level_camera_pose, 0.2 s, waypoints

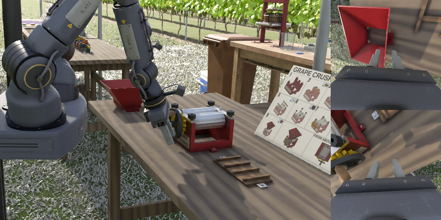R 31 438 1244, 38 91 17, -6 21 -98, 36. L -116 361 1770, -14 94 31, 37 34 -86, 32. Base. Camera 519, 1 27 96, 100 -4 0
R508610561538591517494521402036 L471590693486594531537534414032 B500500500

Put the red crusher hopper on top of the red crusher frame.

R509608553526596512481517403036 L471591693486594531537534414032
